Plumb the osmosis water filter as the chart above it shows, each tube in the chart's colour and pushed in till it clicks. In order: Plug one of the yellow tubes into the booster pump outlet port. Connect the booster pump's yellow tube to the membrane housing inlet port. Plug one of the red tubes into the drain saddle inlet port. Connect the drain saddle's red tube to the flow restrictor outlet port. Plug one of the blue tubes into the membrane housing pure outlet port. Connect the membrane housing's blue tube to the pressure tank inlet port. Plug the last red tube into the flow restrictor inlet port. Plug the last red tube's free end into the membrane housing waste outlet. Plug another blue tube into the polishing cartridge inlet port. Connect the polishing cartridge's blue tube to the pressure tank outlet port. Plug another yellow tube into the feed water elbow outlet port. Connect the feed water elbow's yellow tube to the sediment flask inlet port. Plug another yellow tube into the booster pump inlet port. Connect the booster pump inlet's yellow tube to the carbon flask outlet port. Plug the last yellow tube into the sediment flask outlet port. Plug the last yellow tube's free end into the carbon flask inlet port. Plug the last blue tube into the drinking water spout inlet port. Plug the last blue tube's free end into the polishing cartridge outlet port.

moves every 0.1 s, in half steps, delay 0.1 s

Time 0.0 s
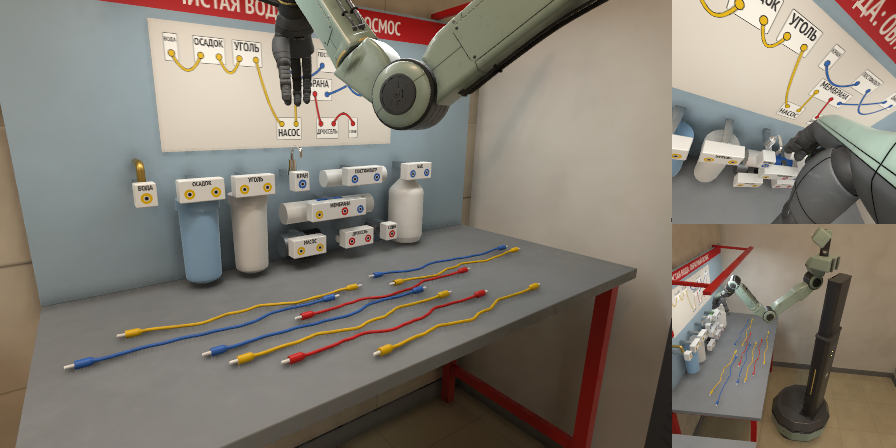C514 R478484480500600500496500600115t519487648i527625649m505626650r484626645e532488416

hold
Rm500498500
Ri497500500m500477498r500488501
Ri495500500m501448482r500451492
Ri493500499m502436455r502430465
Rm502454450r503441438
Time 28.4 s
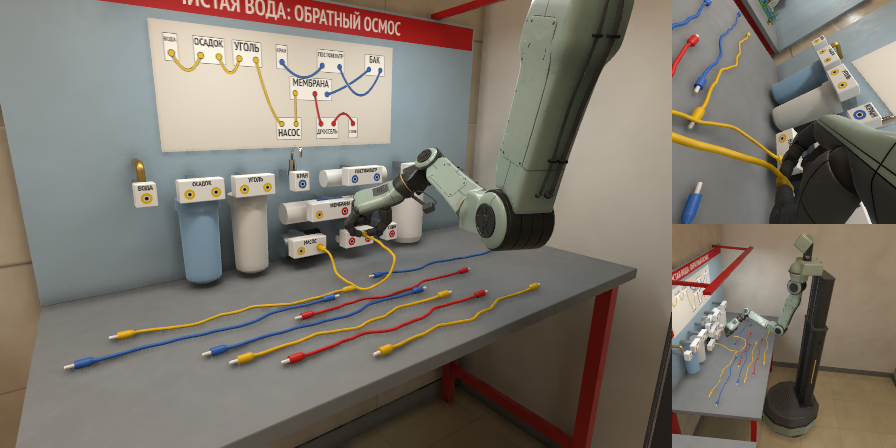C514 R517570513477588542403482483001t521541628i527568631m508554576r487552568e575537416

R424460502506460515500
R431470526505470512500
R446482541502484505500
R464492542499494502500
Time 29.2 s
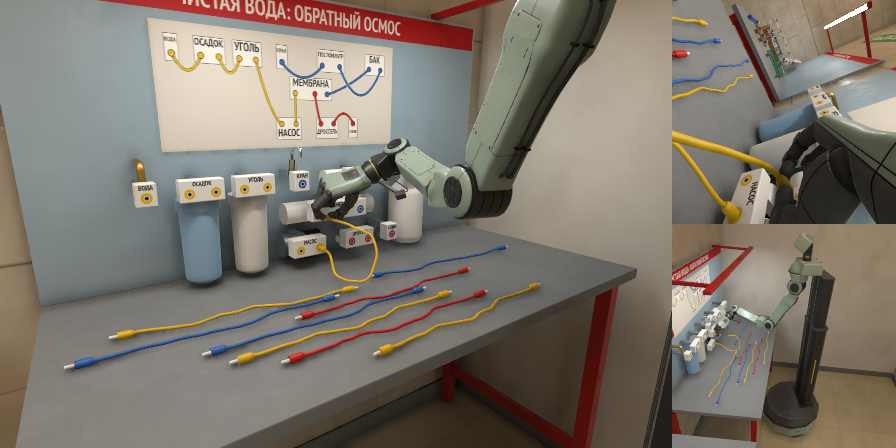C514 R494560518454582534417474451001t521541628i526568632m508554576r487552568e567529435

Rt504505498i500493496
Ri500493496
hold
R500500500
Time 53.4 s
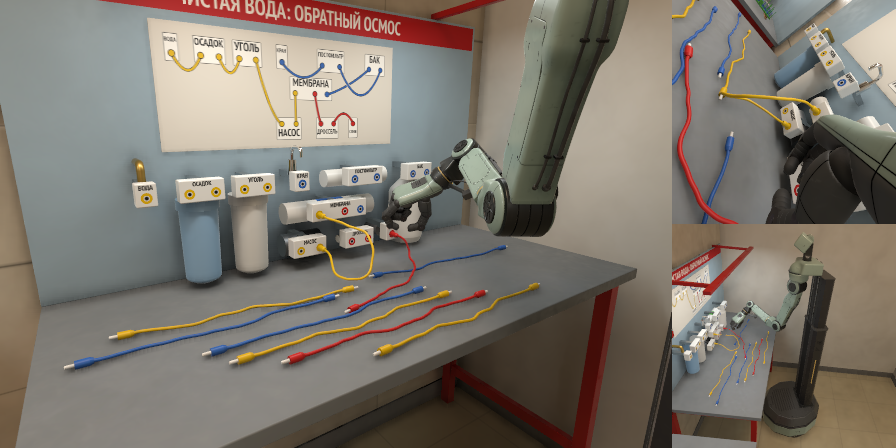C514 R547569518485594531401484500010t522536629i523577630m508552589r487548580e582534424

R448484387457538524500
R447492389455538521500
R443504391450536516500
R442518393449534511500
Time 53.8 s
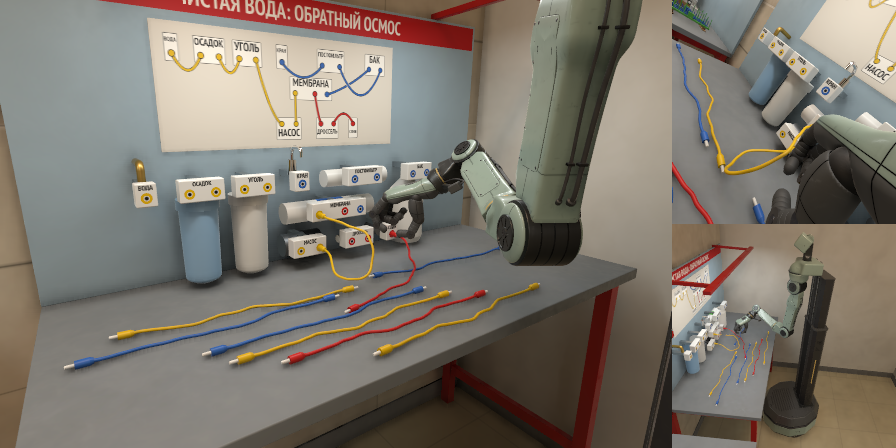C514 R533567489474597501412476541010t522536629i523577630m508552589r487548580e579540398

R443532400449532506500
R450546409451530503500
R459558425457524499500
R472564444468518496500
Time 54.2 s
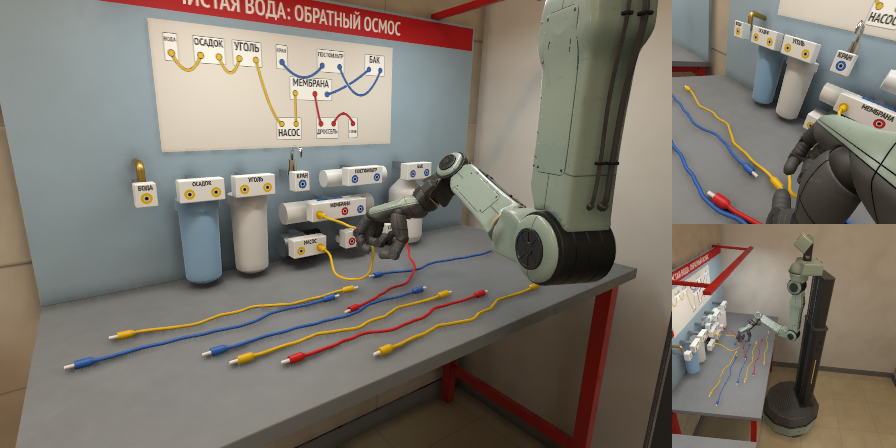C514 R523574470470592475423492563010t522536629i523577630m508552589r487548580e580540386

R483564464480512498500
R493560480491506500500
R498542492
R501518498
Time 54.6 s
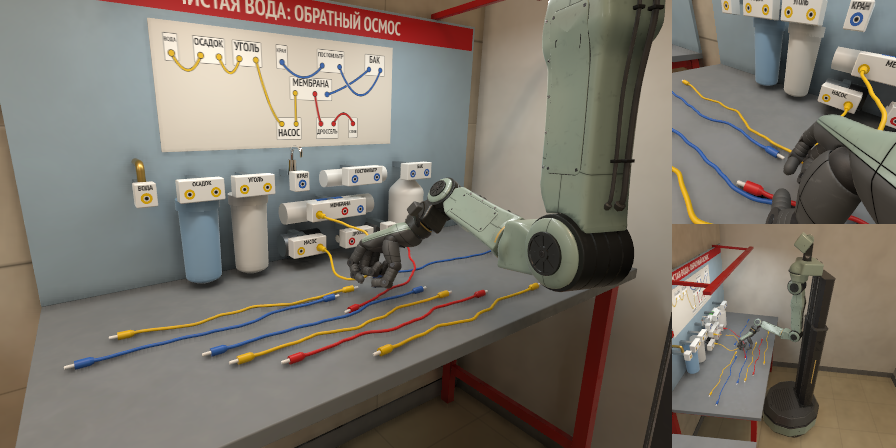C514 R520588462469589466428502570010t522536629i523577630m508552589r487548580e582540380

hold
hold
hold
R483512486
R466524475
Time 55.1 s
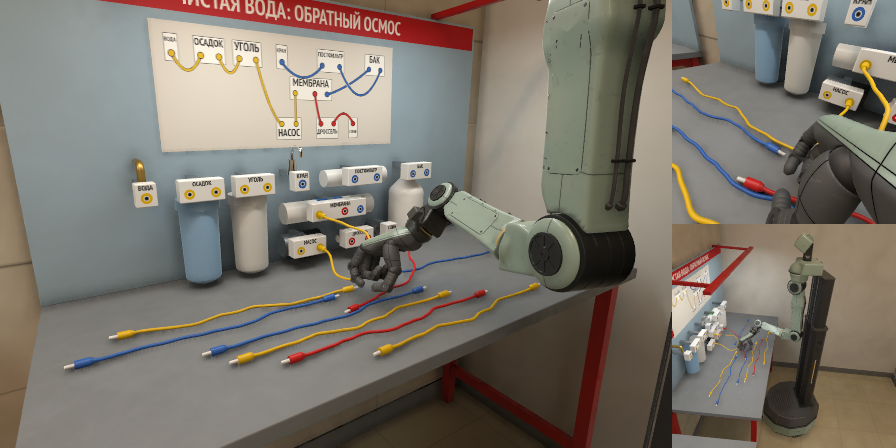C514 R519589462469589466428502570010t522536629i523577630m508552589r487548580e582540379

R465530472499500502500
R474532477i500499500
R485532482t500504500i501495500
R493530492
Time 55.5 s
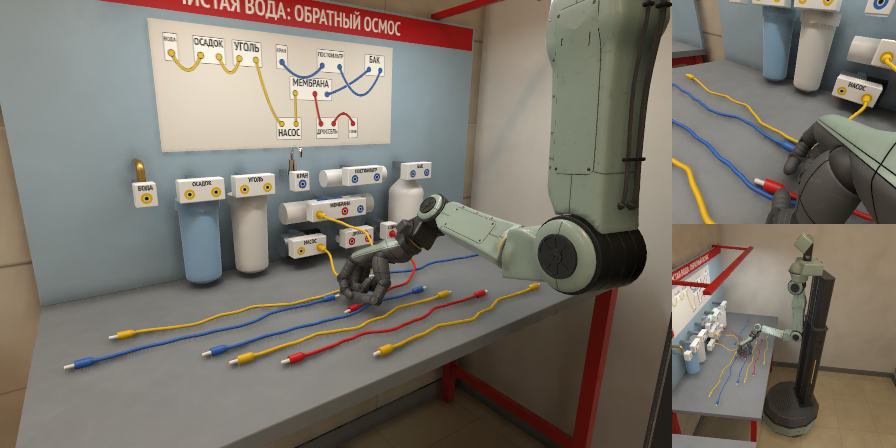C514 R513595457469589465428502569010t522536629i523577630m508552589r487548580e584540378

R497518496i501495500
R498512499t499497501i500495500
Ri500495500
Rt499499501i500499499
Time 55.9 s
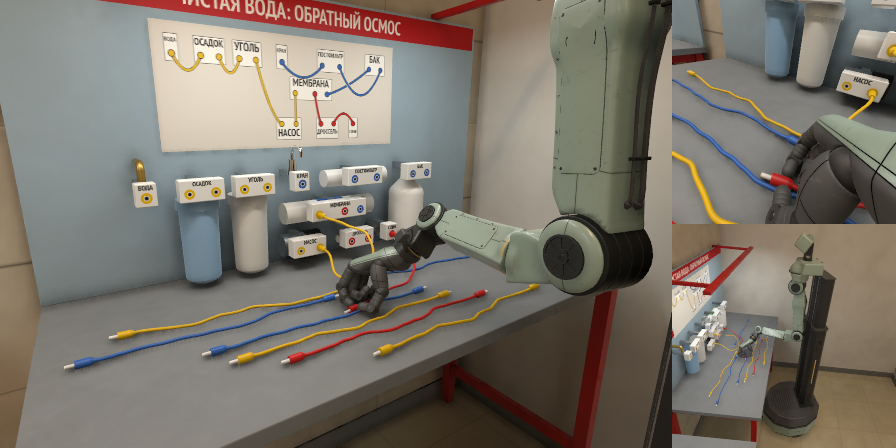C514 R512598455468588466428501570004t524539627i524571631m508552589r487548580e584539377

R498508499498500499500t499505500i501496497m500500498r500500497
R499508497t500510498i502492495m500500496r500500496
Rt500512497i502489495
Rm500500496r500500496
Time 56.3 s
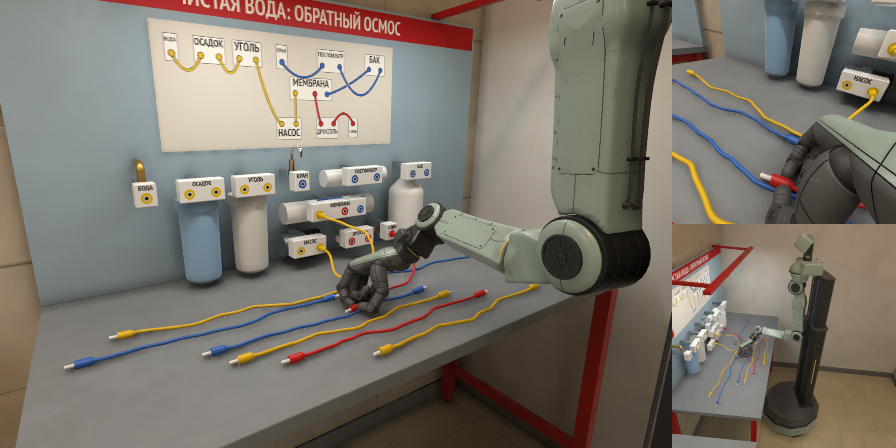C514 R512598455469588465428502570002t524539626i525568628m508552587r487548577e584540377

Rt500512497m500500496
Ri502491496m500500496r500500497
Ri502490495m500500496r500501497
Rt500513496m500500496r500501497
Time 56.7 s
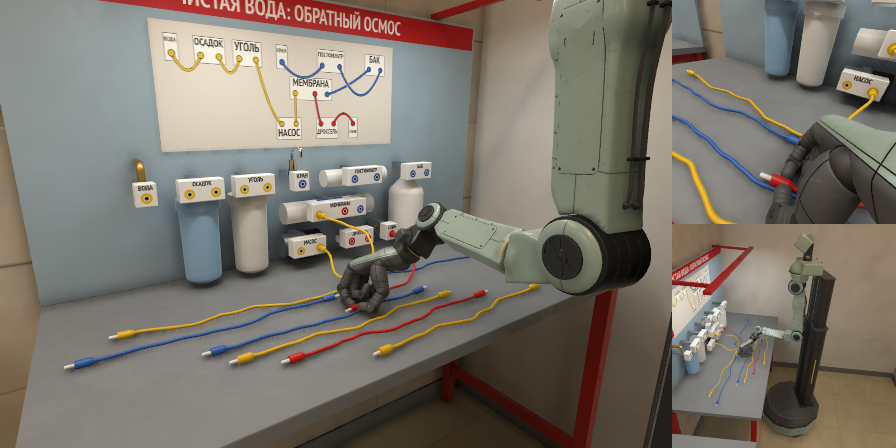C514 R512598455469588465428502570001t524539626i525567629m508552582r487548573e584539377

Rm500500496r500501497
hold
Rm500501498r500501498
hold
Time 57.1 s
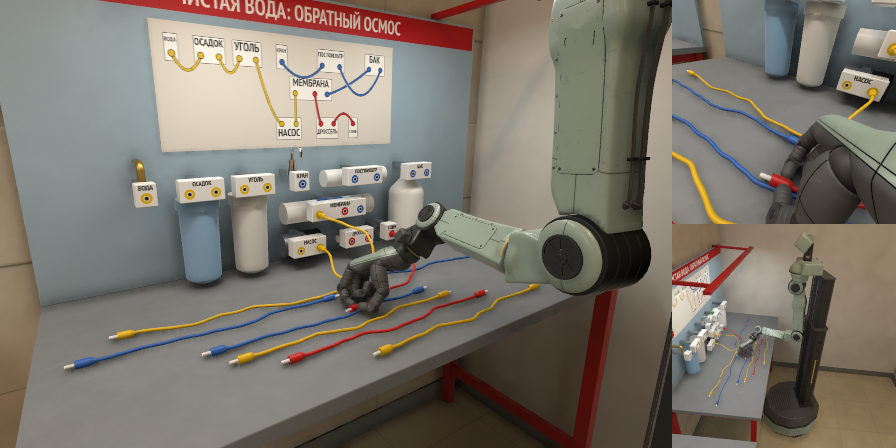C514 R512598455469588465428502570001t524539627i525567629m508552577r487550570e584540377

hold
R496494500493500505500m500501499r500501499
R496478500484502512500
R507456499475506512500
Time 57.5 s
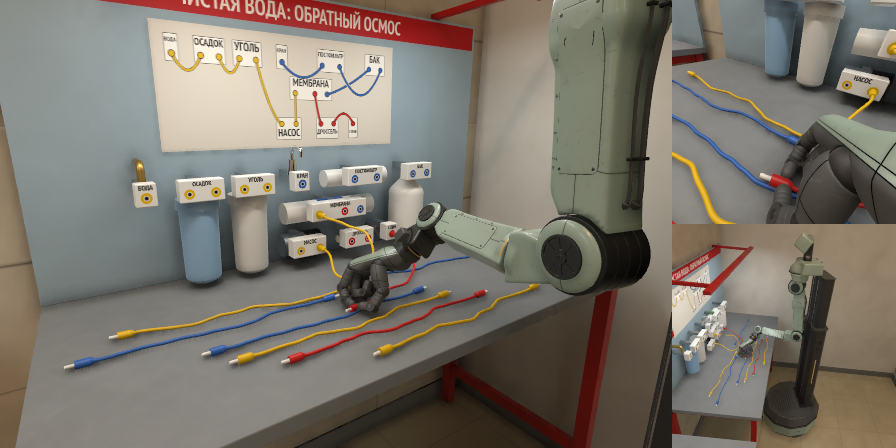C514 R512597455466586462428503570001t523540628i525567630m508554576r487551568e583540378

R523440499469510503500t500508497i501492496r500501499
R541450500471518486500
R554472502476528469500t501509496i502491495
R559488509479536459500t501511496i502490495
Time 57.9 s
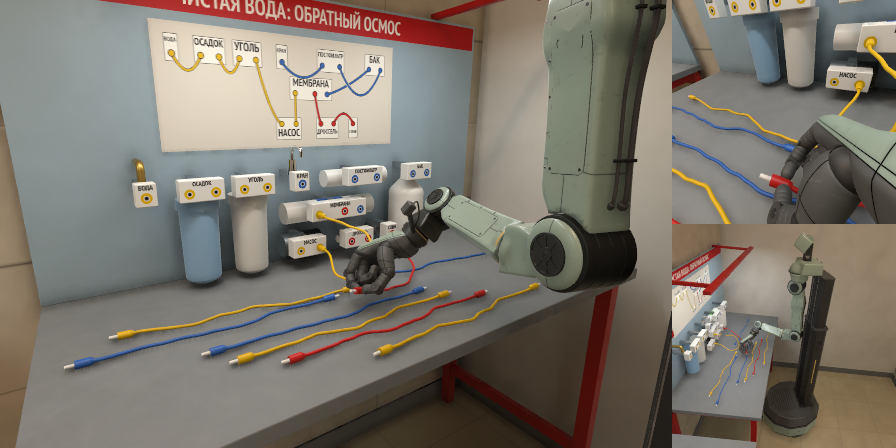C514 R517587454463578450435516574001t523540628i525567630m508554576r487552567e582540380

R559494521483544456500t501512495i502489494
R558496532489550458500t501513494i502488493
R556498540493552462500
R553500549496554466500
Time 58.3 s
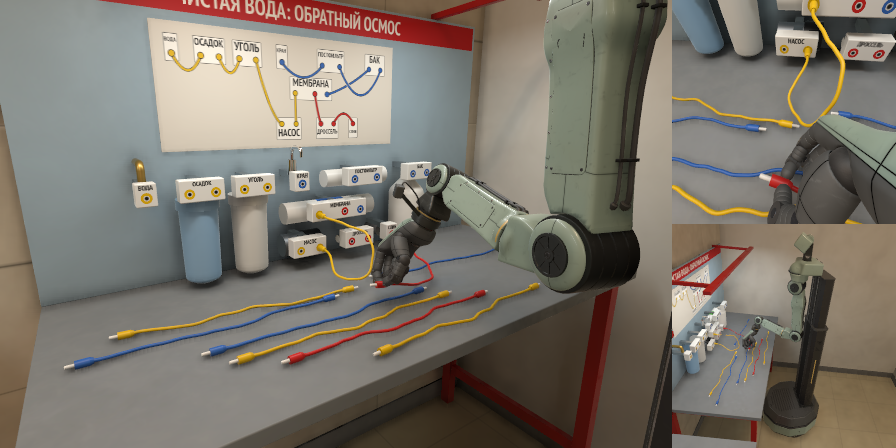C514 R530585458470581450471542586001t523541628i524568631m508554576r487552567e583540379

R549500556501556469500
R544502565507558470500
R540504572511560472500
R537504579516560475500
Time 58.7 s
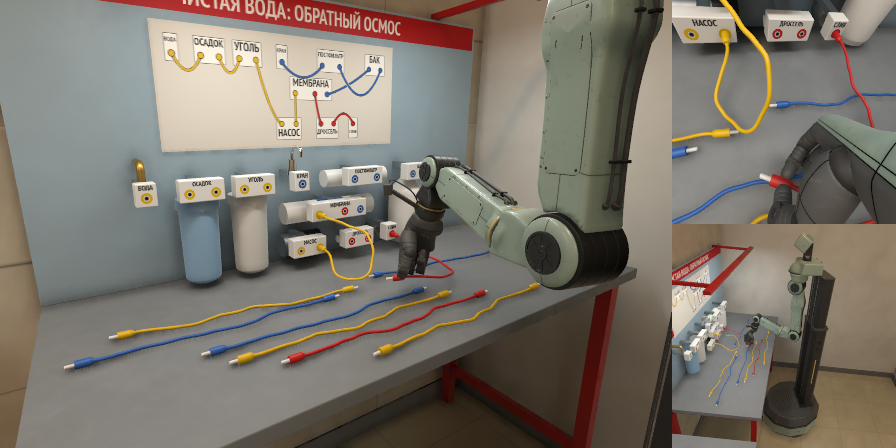C514 R540586471471588463519543588001t523541628i524568631m508554576r487552567e582540384

R532502588521558477500
R523502599527556480500
R514500608533554481500
R499498615539550483500
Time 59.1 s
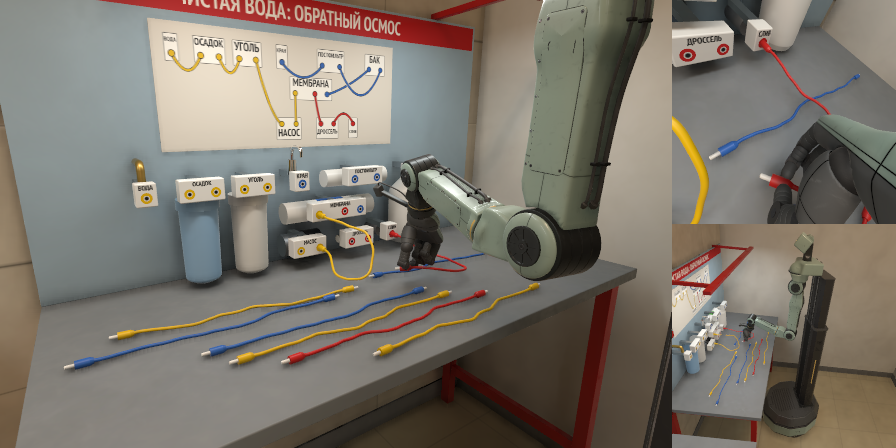C514 R547588491474596488561525575001t523541628i524568631m508554576r487552567e578540393

R482496620544542485500
R471494612540530490500
R462492595532520495500
R457492583524512497500
